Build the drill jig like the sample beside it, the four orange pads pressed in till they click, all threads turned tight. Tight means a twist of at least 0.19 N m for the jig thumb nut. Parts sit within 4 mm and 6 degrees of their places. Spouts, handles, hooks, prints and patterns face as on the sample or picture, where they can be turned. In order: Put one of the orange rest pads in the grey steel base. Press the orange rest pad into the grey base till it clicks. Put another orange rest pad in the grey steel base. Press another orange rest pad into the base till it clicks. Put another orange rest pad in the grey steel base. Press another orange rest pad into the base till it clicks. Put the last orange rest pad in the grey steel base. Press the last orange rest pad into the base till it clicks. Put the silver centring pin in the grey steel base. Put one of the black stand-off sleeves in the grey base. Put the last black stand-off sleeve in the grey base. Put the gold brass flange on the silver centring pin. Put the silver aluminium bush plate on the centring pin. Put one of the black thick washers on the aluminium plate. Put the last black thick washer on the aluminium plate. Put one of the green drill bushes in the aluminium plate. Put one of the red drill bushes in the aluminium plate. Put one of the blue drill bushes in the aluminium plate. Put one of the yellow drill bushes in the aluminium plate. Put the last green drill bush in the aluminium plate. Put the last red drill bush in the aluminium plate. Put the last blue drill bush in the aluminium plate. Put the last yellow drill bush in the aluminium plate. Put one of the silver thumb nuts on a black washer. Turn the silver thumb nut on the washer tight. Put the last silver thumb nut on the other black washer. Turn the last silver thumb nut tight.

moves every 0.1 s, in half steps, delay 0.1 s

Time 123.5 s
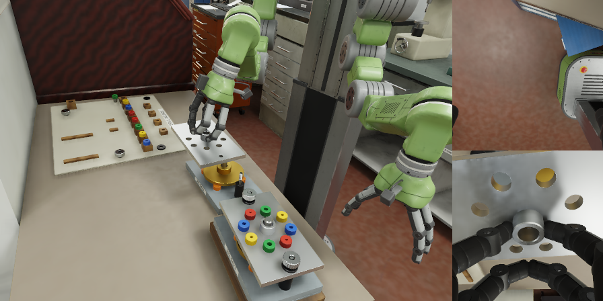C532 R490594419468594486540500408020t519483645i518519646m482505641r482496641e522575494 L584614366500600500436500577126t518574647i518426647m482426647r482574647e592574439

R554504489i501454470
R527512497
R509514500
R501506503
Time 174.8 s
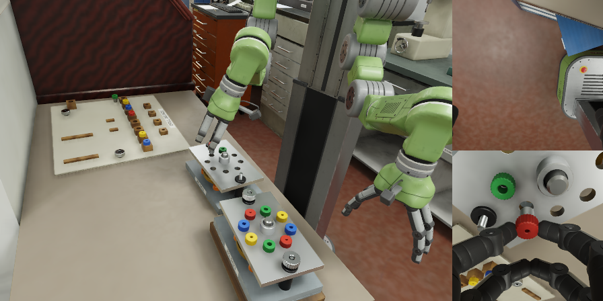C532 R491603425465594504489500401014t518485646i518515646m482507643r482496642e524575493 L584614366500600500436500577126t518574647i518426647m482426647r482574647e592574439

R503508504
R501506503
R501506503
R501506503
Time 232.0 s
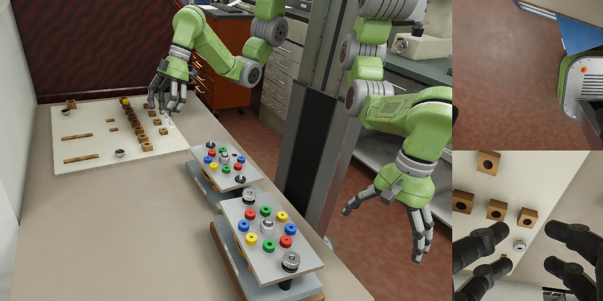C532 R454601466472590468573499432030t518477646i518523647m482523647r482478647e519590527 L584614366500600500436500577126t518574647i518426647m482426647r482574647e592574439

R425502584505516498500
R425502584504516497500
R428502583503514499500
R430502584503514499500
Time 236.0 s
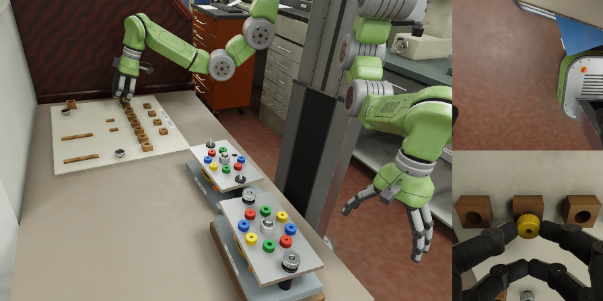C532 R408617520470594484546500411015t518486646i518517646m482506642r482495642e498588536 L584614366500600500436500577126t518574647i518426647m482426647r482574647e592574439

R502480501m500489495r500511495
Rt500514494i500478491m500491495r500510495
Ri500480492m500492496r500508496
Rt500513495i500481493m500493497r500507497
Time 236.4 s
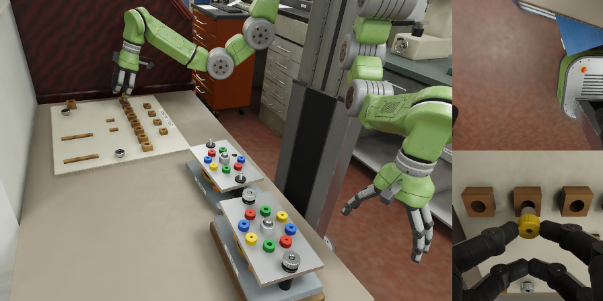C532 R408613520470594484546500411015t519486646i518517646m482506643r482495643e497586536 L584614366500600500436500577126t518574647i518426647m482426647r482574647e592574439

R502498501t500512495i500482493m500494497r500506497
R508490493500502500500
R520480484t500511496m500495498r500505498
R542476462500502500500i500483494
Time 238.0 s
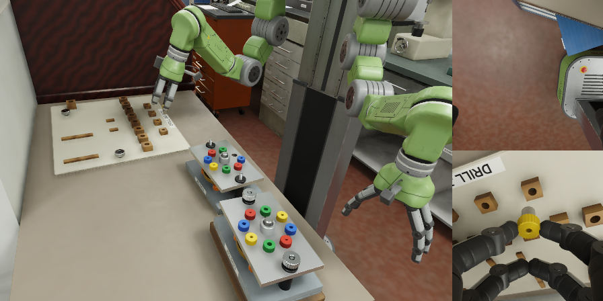C532 R454603476465594495514500401015t519486646i518517647m482507643r482494643e520588525 L584614366500600500436500577126t518574647i518426647m482426647r482574647e592574439

R585486422498518499500i500484494m500496498r500504498
R584486421498518499500t500510496i500486495m500497499r500503499
R583486423498516499500t499509496i500487495m500498499r500502499
R584486424498516499500t499508497m500499500r500501500
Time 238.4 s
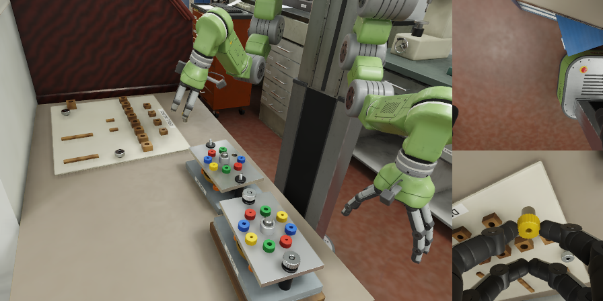C532 R471600460464593500501500400015t519486647i518517647m482507643r482494643e522583518 L584614366500600500436500577126t518574647i518426647m482426647r482574647e592574439

R584486424498518499500i501488496
R583488425498520499500t500508497
R581490426498522499500r500501499
R579496430498518499500i500489496m500499499
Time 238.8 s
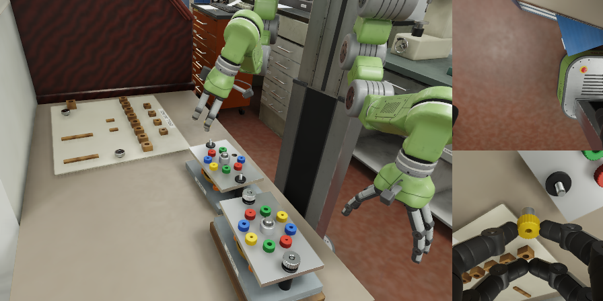C532 R489598444464593505487500401016t518485647i518517647m482507644r482493644e526572509 L584614366500600500436500577126t518574647i518426647m482426647r482574647e592574439

R571502435498512499500t500507497r500500499
R556514449498508499500
R538526466498506499500t500508497i500488496r500501500
R518528485t500510496i500486495m500496499r500504499
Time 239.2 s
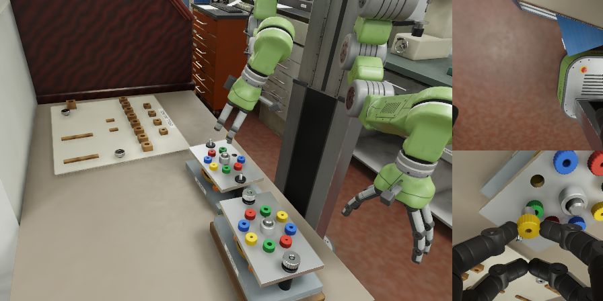C532 R504598430464593509477500403016t518485647i518517647m482507643r482493643e530566498 L584614366500600500436500577126t518574647i518426647m482426647r482574647e592574439

R504522497t500511496i500484494m500495498r500506498
R498512503
Ri500485494m500496498r500504498
Rt500509496i500486495m500497499r500503499
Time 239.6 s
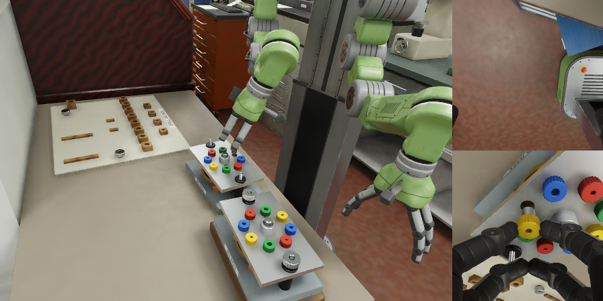C532 R506603428465593509476500403015t518486647i518517647m482507643r482494643e531569496 L584614366500600500436500577126t518574647i518426647m482426647r482574647e592574439

Ri500487495m500498499r500502499e501460514
Rt500508497m500499500
R501498503r500501499
Rm500498499r500502499
R501502503
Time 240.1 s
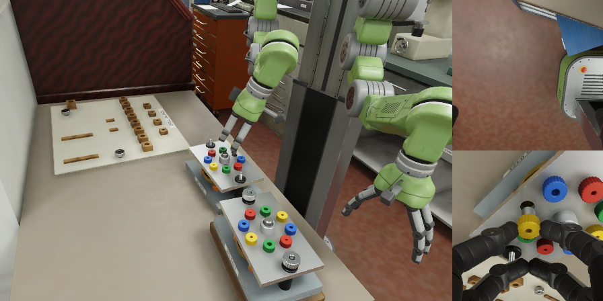C532 R506603428465593509476500403016t518486647i518517647m482507644r482494643e531570496 L584614366500600500436500577126t518574647i518426647m482426647r482574647e592574439

R503508504
R503508504
R501508503
R499506502
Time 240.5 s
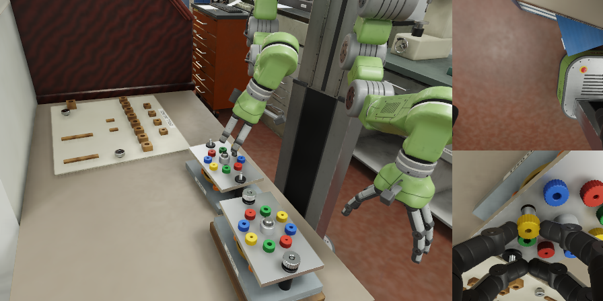C532 R506605428465593509476500403016t518485647i518517647m482507643r482493643e531571496 L584614366500600500436500577126t518574647i518426647m482426647r482574647e592574439

R499506502
hold
Re502490505
hold
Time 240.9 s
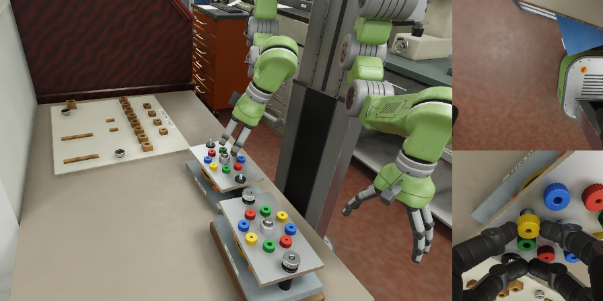C532 R506606428465593509476500403016t518485647i518517647m482507643r482493643e531572496 L584614366500600500436500577126t518574647i518426647m482426647r482574647e592574439

hold
R501504503
R501508503
R501510503
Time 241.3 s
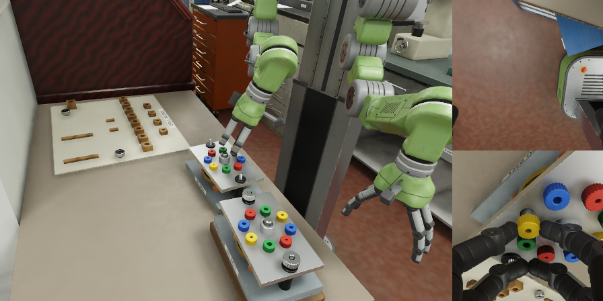C532 R506606428465593509476500403016t518485647i518517647m482507643r482493643e531571496 L584614366500600500436500577126t518574647i518426647m482426647r482574647e592574439

R501510503t500507497i500490497r500502499
Rt500502499i500497499m500499500r500501500
R500498504t500499500i500501500m500501500r500499500
Rt500499500i500501500m500502500r500498500
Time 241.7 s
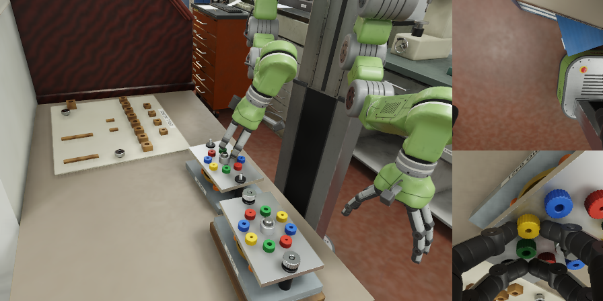C532 R506609428465593509476500403016t518485647i518517647m482507643r482493643e531573496 L584614366500600500436500577126t518574647i518426647m482426647r482574647e592574439

Rt500498500i500502500m500502500r500498500
R501498503t500498500i500502500m500503500r500497500
R501494503t500495500i500504500m500507501r500493501
R499480502t500496500i500502500m500509502r500491502
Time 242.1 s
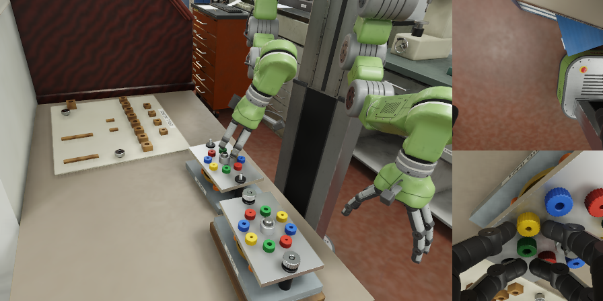C532 R506608428465593509476500403021t518483647i518520647m482509644r482491644e531573496 L584614366500600500436500577126t518574647i518426647m482426647r482574647e592574439

R493464505i500500499m500509502r500491502
R467452509498500499500m500506502r500493502
R438452513499500497500t500499499i500501499m500506501r500494501
R410464518498500495500t500495500i500505500m500508501r500492501
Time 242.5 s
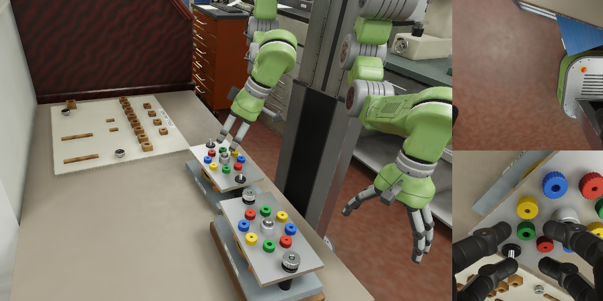C532 R503602428465593508476500403026t518479647i518521647m482518645r482482646e530569496 L584614366500600500436500577126t518574647i518426647m482426647r482574647e592574439

R394480521499498493500
R387494521498498495500
R385500520498498495500
R384506522498498495500
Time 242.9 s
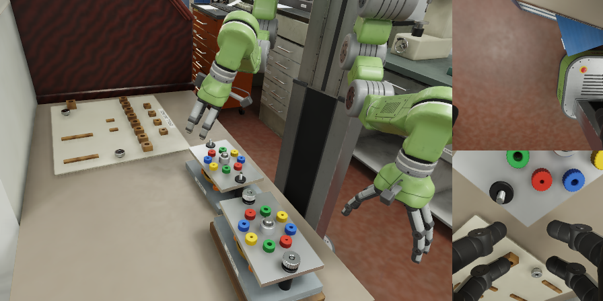C532 R483597431469595507477500403035t518474647i518525647m482525646r482475647e521567496 L584614366500600500436500577126t518574647i518426647m482426647r482574647e592574439

R386506523498498495500
R386506523497498496500
R386508523497498496500
R387510521498498495500
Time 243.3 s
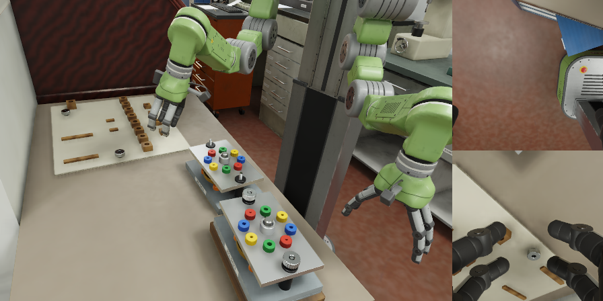C532 R459599435474596506478500402035t518474647i518526647m482526646r482474647e509568495 L584614366500600500436500577126t518574647i518426647m482426647r482574647e592574439

R387516521498498495500
R391528521497498496500
R401542520497498496500
R428558514497500496500
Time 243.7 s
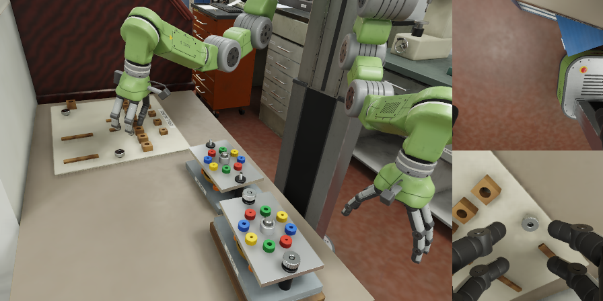C532 R436603439478597506479501402035t518474647i518526647m482526646r482474647e496566493 L584614366500600500436500577126t518574647i518426647m482426647r482574647e592574439

R456568509
R481560505
R496540503
R503520502499498502500
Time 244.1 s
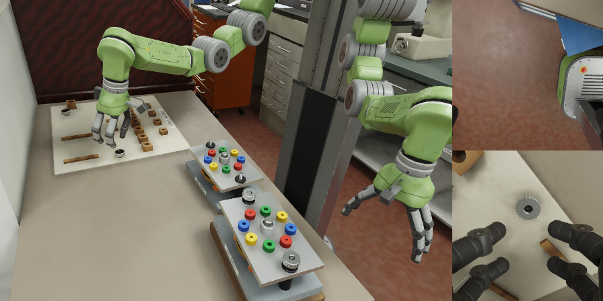C532 R425615441480598505479501402035t518474647i518526647m482526646r482474647e490567494 L584614366500600500436500577126t518574647i518426647m482426647r482574647e592574439

hold
hold
R502498501
R502500501
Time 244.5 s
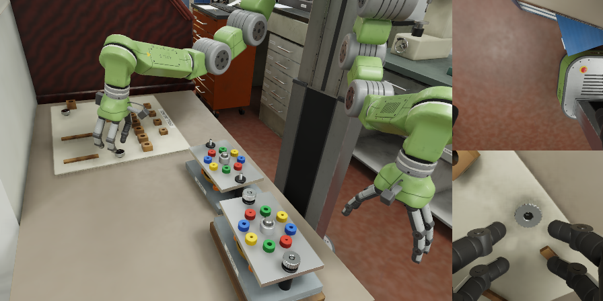C532 R425618441479598505480500402035t518474647i518526647m482526646r482474647e490569494 L584614366500600500436500577126t518574647i518426647m482426647r482574647e592574439

R502510501
R501522503
R501526503
R501524503t500503500i500497500m500498500r500503500
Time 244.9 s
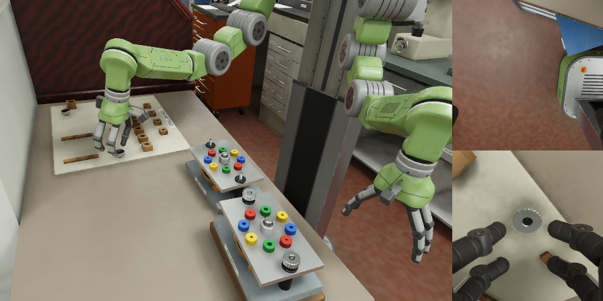C532 R425621441480598505480501402035t518474647i518526647m482526646r482474647e490569494 L584614366500600500436500577126t518574647i518426647m482426647r482574647e592574439

R501514503t500506500i500495500m500495500r500505500
R501506503
R501500503t500506500i500495500m500495500r500505500
Rt500505500i500495500m500495500r500505500
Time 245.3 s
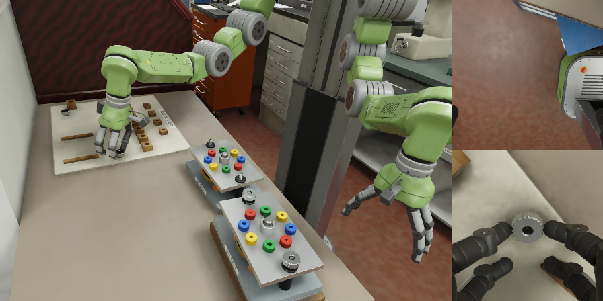C532 R425624441479598505480500402026t518479647i518522647m482522646r482478647e491570494 L584614366500600500436500577126t518574647i518426647m482426647r482574647e592574439

Rt500501500i500499500r500505500
Rt500504498i500494498m500496499r500504499
Rt500511495i500484494m500488495r500512495
R501498503t500517493i500476490m500481491r500519491
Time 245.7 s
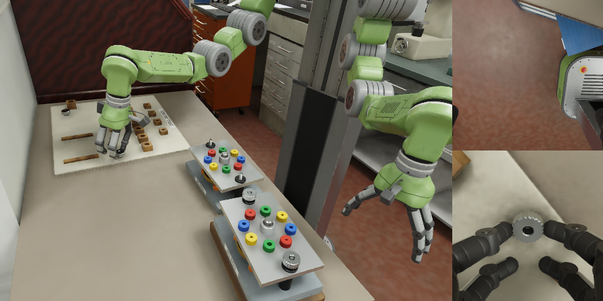C532 R425624441479598505480500402024t518481647i518521647m482517646r482484646e491570494 L584614366500600500436500577126t518574647i518426647m482426647r482574647e592574439

R501484503t500517493i500475489m500481491r500519491
R501472503t500518493i500474489m500487494
R501466503m500491496r500509496
R503470504t500517494i500476491m500492497r500508497
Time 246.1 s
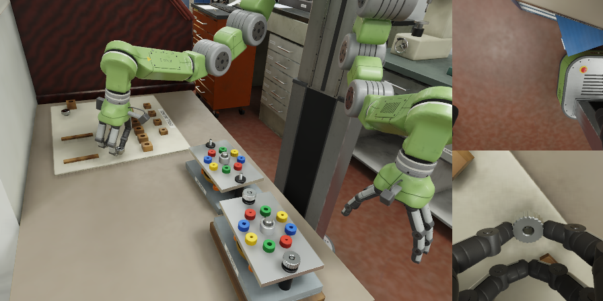C532 R425621441479598504480500402021t518482646i518520646m482506641r482495641e491570494 L584614366500600500436500577126t518574647i518426647m482426647r482574647e592574439

R502480501t500516494i500477491
Rt500515494i500478491m500494497r500507497
R501498503t500513495i500480492m500495498r500505498
Rt500512495i500482493m500497499r500503499
R503496504t500511496i500484495m500499500r500501500
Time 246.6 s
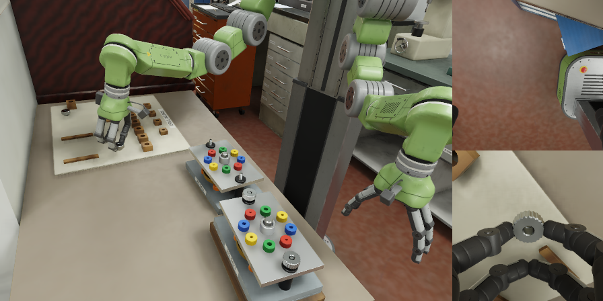C532 R425618441479598505480500402021t518482647i518520646m482506642r482494642e490569494 L584614366500600500436500577126t518574647i518426647m482426647r482574647e592574439

R512488502t500510496i500485495r500501500
R527476501t500510497m500500501r500499500
R557466500t500509497i500486495
R586460498m500501500
